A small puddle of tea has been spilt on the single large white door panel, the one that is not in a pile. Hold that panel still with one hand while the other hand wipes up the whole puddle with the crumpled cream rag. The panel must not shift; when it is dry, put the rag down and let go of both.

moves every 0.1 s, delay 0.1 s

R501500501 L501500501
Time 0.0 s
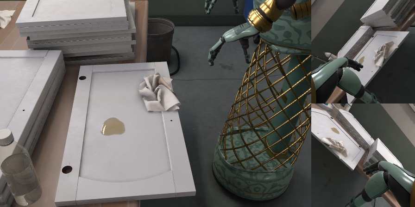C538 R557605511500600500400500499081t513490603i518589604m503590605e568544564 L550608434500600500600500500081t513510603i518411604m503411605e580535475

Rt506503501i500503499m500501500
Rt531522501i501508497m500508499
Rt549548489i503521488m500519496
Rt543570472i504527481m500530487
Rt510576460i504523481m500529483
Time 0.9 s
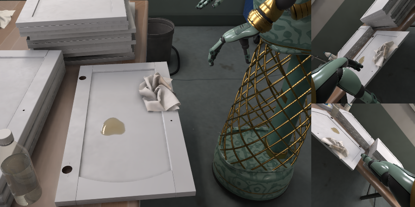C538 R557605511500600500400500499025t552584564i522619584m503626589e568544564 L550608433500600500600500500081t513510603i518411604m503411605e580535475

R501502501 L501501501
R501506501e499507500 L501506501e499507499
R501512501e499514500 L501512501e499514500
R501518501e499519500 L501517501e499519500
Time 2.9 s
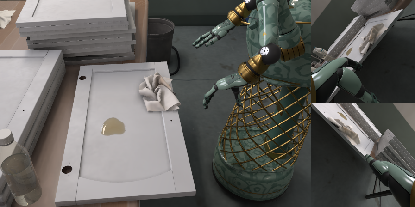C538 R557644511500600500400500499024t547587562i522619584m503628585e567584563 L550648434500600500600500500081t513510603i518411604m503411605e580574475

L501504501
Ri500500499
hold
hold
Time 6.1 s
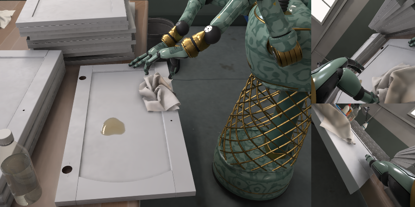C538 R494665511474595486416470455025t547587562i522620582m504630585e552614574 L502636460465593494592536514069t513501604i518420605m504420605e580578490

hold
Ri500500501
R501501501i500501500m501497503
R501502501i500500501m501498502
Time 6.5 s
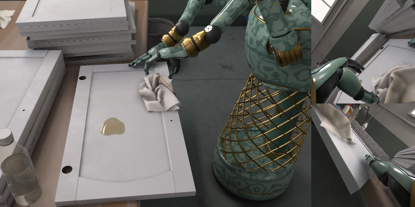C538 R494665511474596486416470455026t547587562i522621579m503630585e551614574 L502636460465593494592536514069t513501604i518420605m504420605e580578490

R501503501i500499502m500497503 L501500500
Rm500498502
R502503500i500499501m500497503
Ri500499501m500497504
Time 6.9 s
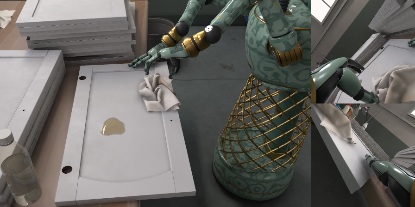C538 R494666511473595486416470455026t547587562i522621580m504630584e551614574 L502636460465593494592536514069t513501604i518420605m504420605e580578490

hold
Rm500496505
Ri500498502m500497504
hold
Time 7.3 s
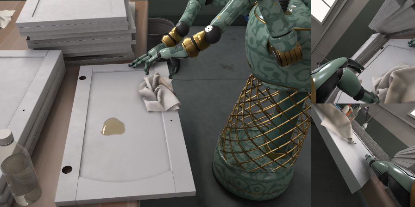C538 R494666511473595486416470455026t547587562i522621580m504631584e551614574 L502636460465593494592536514069t513501604i518420605m504420605e580578490

Ri501498503
Rm500496505 L501507501t500495500i500505500m500505500
R501503501m500495505 L500521501e487508500
R501504501 L500528500t500495500m500505500e483510498
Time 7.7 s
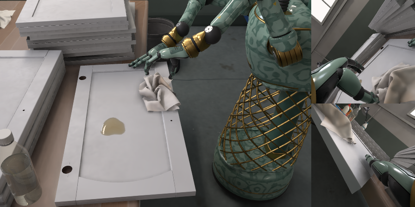C538 R494666511473595486416469456026t547587562i523621581m504630584e551614574 L502638460465593494592536514064t513499604i518422605m504422605e577580491

Ri500498503 L500527499t500495500i500505500m500505500e483511498
Rm500494505 L500520500t500495500i500505500m500505500e487509498
Ri500496504m500494506 L501511501t500495500i500505500m500505500e494504496
Ri500498502 Lt500495500i500505500m500505500e498501495
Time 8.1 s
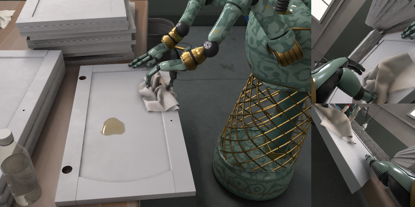C538 R494666511473595485416469455025t547587562i523621581m504630584e551615574 L502649460465593494592536514053t513493604i518428605m504428605e573583490

Ri500495505 L501501500t500495500i500505500m500505500
R502505501i500499501m500496505 Lt500496500i500505500m500505500e499500494
Ri500499500 L500501501t500496500i500505500m500505500
Ri500499500m500495505 Lt500496500i500505500m500505500
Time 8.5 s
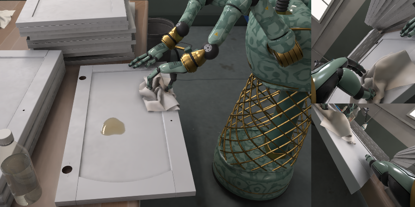C538 R494666511472595485416469455025t547587562i522620582m504629585e551615575 L502649460465593494592536514042t513488604i518434605m504434605e573582488

R502504501i500499500m500494506 L501501501t500496500i500505500m500505500
Ri500499500 L501501500t500496500i500505500m500505500
R502505501i500499499m500495506 L501501500t500496500i500505500m500505500
Ri500499499 Lt500496500i500505500m500505500
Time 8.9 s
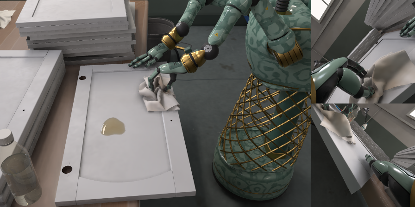C538 R493666511472595485416469455025t547587562i522620582m504629585e551615575 L502650460465593494592536514031t513484604i518440605m504440605e573583488

Ri500499499m500494507 L500501501t500496500i500505500m500505500
R502504501i500499498 L500502501t500496500i500505500m500505500
Ri501500497 Lt500495500i500506500m500505500
Ri500499498m500493507 L501501500t500495500i500506500m500505500
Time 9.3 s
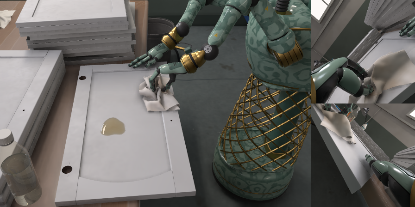C538 R494666511472595485416469455025t547587562i522621581m504630585e551615574 L502650460465593494592536514021t513480605i518446606m504446605e572583489

R502504501i501502495 L501501500t499495500i500506500m500505500
Ri500502499 Lt499495500i500506500m500505500
Ri500500502m500492508 L501501501t500495500i500506500m500505500
R502504501i499499504 Lt500495500i500506500m500505500
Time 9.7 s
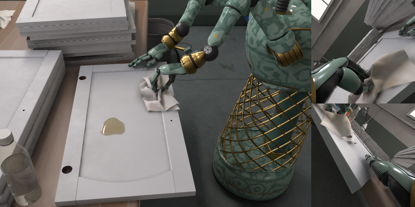C538 R494666511473595486416469455026t547587562i523622577m504630584e551615574 L502651460465593494592536514009t513474605i518453606m504452606e572583489

Ri500499502m500492509 Lt500495500i500507499m500505500
Ri500499502 L501500500t500495500i500507498m500506500
Rm499491509 Lt500494500m500506500
Lt500493500
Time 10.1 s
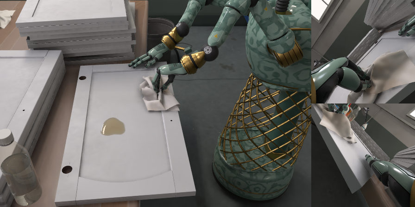C538 R494666511472595486416469455026t547587562i523622580m504630584e551615574 L502651460465593494592536514000t512470605i518458605m504458606e572583489

Ri500498502m499491509 Li500502499m500502499
R502505501m500491510 Lt502484494i498510495m500506496
Lt504471487i497518491m501511494
Ri499499502 Lt506462479i496524486m501514492
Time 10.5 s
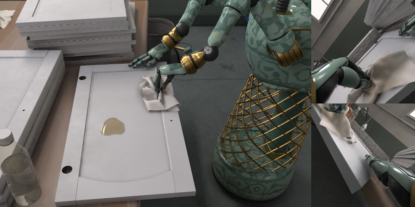C538 R494666511472595485416469455025t547587562i523621581m503630585e551615575 L502651460465593494592536514000t511469606i516459605m503460606e572583489

Rm500492508
Ri499498502 Lt506463479
Ri500499501 L500501500i496522487
Ri500499501m500491509 Lm501513492
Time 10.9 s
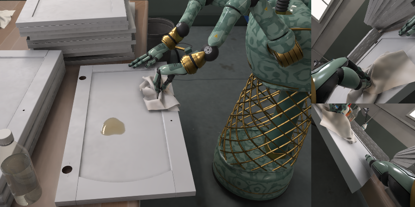C538 R494666511472595485416468455025t547587562i522621581m504630585e551615575 L502651460465593494592536514000t512468606i519460605m504460606e572583489

Ri500498502m500490510 L500500501
Ri500498502
R502504501
Ri500498502 Lt506464480
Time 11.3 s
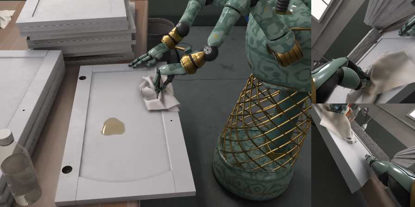C538 R493666511472595485416468455025t547587562i522621581m504630585e551615575 L502651460465593494592536514000t512468605i518460605m503460606e572583489

Rm500489510
hold
hold
Ri500498502
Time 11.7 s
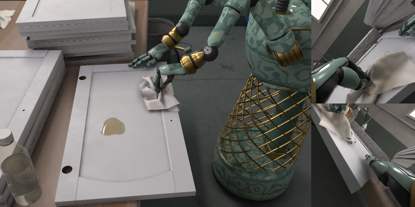C538 R493666511472595485416469455025t547587562i522620581m504629585e551615574 L502651460465593494592536514000t511468605i518460605m503460606e572583489

R503505501m500489511
hold
Ri500498503
Rm500489510 L499496499500499501500
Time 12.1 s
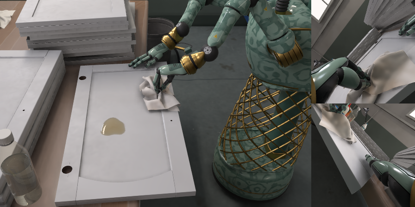C538 R493666511472595485416468455025t547587562i522620581m504629586e551615575 L502651460465593494592536514000t511468605i518460605m503460606e572583489

Ri500498502 L497488497500499502500
Ri500499502 L494478494499498504500
L490468491499497506500
Rm500489511 L485465487498496507500
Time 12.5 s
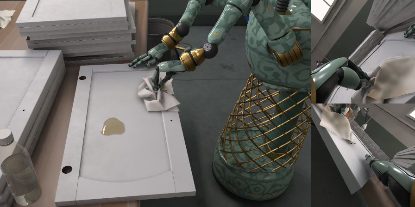C538 R493666511472595485416468455025t547587562i522620582m504629586e551615575 L500644458461592493590540516000t511468605i518461605m503460606e575580487

Ri500497502 L478471481497495508500
Ri500497503 L472480476497494509500
Ri500498502m500489510 L469491473498494510500
Ri500499501 L467499471498495510500
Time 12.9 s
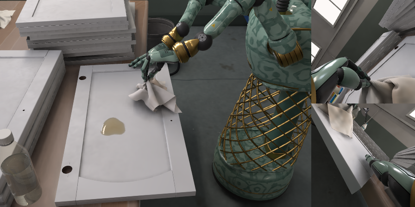C538 R494666511472595485416468455024t547587562i522620582m503629586e551615575 L489633449451586487584551521000t511468605i518461605m503460606e570584482

Rm500490510 L466502471497495509500
L466503471497495509500
Ri500499501 L467504471497495509500
L470510473497495509500
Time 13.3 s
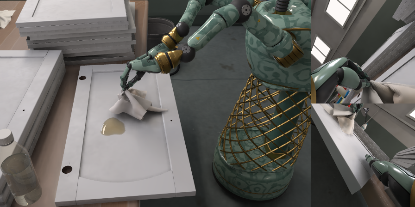C538 R494666511472595485416468455025t547587562i522620581m503629586e551615575 L473633435442579480575562525000t511468605i518461605m503460606e559597474

L476523479497496508500
Rm501490510 L484533488498497507500
L493534496498498505500
Rm501490509 L499529501
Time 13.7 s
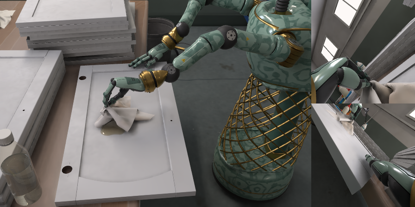C538 R493666511472595485416468456025t547587562i522620581m503629586e551615575 L463644427435572474567570527000t511468605i518461605m503460606e552615471

Rm501491509 L501522502
Ri500500501m501490509 L502514502
L502506501
hold
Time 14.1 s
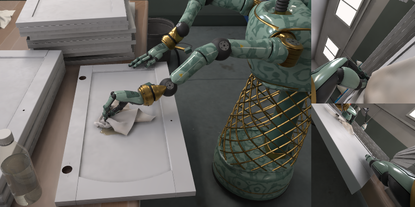C538 R493666511472595485416468456025t547587562i522621581m504629585e551615575 L463652427435571473566571527000t511468605i518461605m503460606e551620471

Ri500499501
hold
Rm500490510
hold
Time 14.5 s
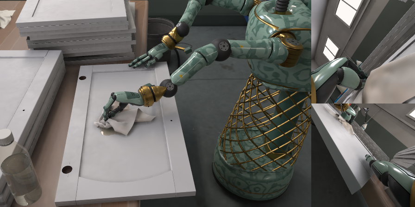C538 R493666511472595485416468456025t547587562i522620582m504629585e551615575 L463652427435571473566571527000t511468605i518461605m503460606e551620471

Ri500500499 L502500501
hold
Rm501490510
Ri500500499
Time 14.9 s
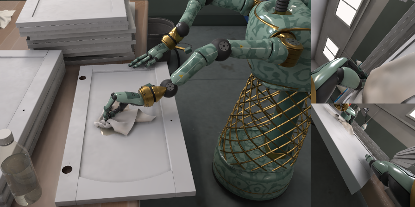C538 R493666511472595485416468456025t547587562i522620582m503629586e551615575 L463652427435571473566571527000t511468605i518461605m503460606e551620471

Ri501500498
Ri501500498 L502499501
Ri501500498
Ri500500497
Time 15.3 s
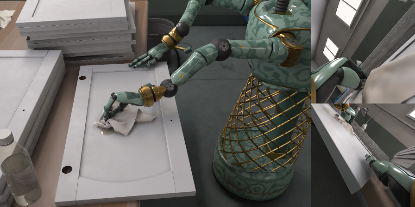C538 R493666511472595485416468456025t547587562i523620582m504629586e551615575 L464652427435571473566571527000t511468605i518461605m503460606e551620471

Ri500501497
Ri500501496
Ri500500498
Ri500498502 L502500500500499500500
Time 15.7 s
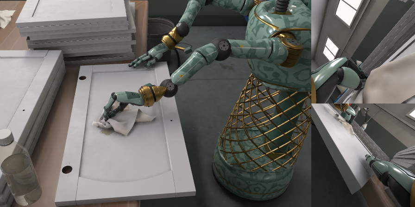C538 R493666511472595485416468456025t547587562i523621579m504629586e551615575 L463652427435571473566571527000t511468605i518461605m503460606e551620471

Ri500499503m501490510 L503501497
L505502493500498500500
Ri500499502 L508502487500497501500
Ri500499501m500490510 L510503482500496501500
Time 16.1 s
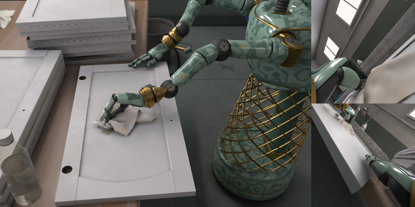C538 R494666511472595485416468456025t547587562i523621581m504629585e551615575 L465653425435571472565571529000t511468605i518461605m503460606e551620470

Ri500499501 L512502478500495500500
Ri500499502 L513501476500495500500
L513501475500494500500
Rm501490509 L512502475500494500500
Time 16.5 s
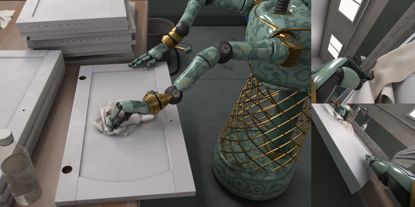C538 R494666511472595485416468456025t547587562i523620581m504629585e551615575 L469653414437571468562571533000t511468605i518461605m503460606e552621466

Ri500500501 L512503475500494500500
L508503479
Ri500500499 L496503491
Ri499499501m500489510 L487502504499501499500
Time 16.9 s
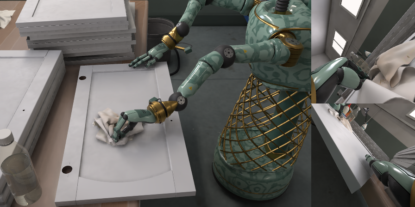C538 R494666511472595485416469455025t547587562i523621581m504629585e551615574 L472654405439570464560571537000t511468605i518461605m503460606e553624460

L485502517499504500500
L486502525500505500500
Rm501488511 L487502529500506500500
L488502531500506500500
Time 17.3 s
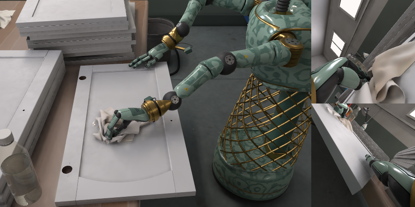C538 R494666511472595486416469456025t547587562i522621581m503629585e551615574 L466654411438571466562571534000t511468605i518461605m503460606e553626461

Ri501499500m501488511 L489501530500506500500
L489501530500506500500
R502505501i500499501 L490502529500506500500
Ri500499502m501488512 L492501529500506500500
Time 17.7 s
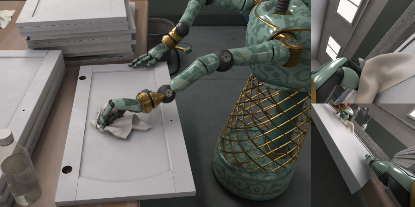C538 R493666511472595486416469455025t547587562i523620581m504629585e551615575 L461654424435570472565571528000t511468605i518461605m503460606e552626466

L492501531501506500500
Ri500499501 L496502529501505500500
Rm501489511 L505502526500504500500
L513502518
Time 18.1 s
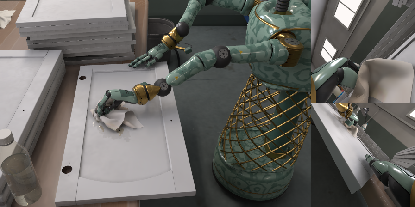C538 R494666511472595485416468456025t547587562i523620581m504629586e551615575 L459654435433570477566571524000t511468605i518461605m503460606e551623473

L518502502500499500500
Rm500489511 L518502487500497500500
Rm500489510 L514503477500495499500
Rm499490510 L512503473500494499500
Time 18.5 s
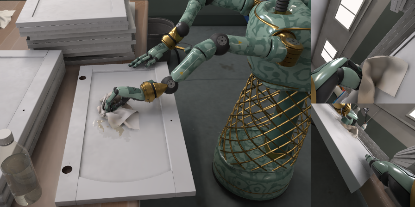C538 R493666511472595485416468455025t547587562i523620581m505629586e551615574 L465654434433570475565572525000t511468605i518461605m503460606e551618476

Ri499499502m499489510 L512503471500494499500
L512503471500494499500
Ri499499501 L512503472500494500500
R502505501i500499501 L512503473500494500500
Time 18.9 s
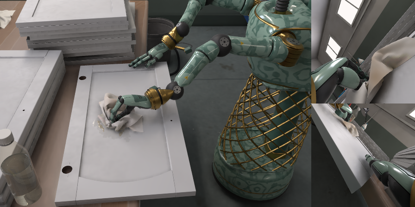C538 R494666511472595485416468455025t547587562i522621582m504629586e551615574 L470654422436570470563571530000t511468605i518461605m503460606e551618471

Ri500499501 L513503473500494499500
L513503473500494499500
Ri500499501 L511503472500495500500
L504503475500496500500
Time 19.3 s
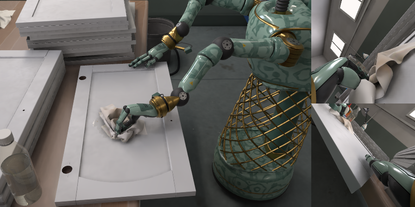C538 R494666511472595485416468455025t547587562i522621581m504629586e551615574 L475654410438570465561571535000t511468605i518461605m503460606e552618466

L491503482
R502505500 L482503494500500500500
L482503510500503500500
L485503522500505500500
